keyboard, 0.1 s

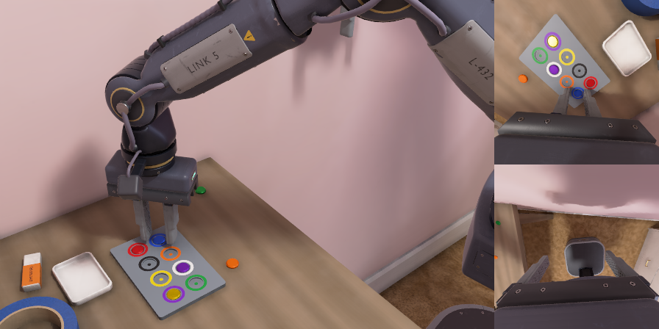R 206 310 882, 0 100 0, 69 0 72, 110. L -122 511 569, 0 100 0, -98 0 19, 27. Camera 1299, 0 57 82, 100 -1 0

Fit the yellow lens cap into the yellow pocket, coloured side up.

L> d6 r3 s18
